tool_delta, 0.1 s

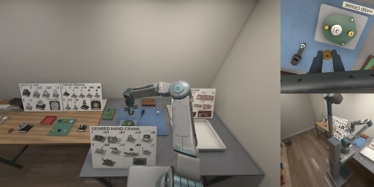R -80 652 536, 0 100 1, -94 1 -33, 21. Base. Camera 788, 0 62 78, 100 0 0

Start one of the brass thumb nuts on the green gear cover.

R496543520500500451480 B500500500
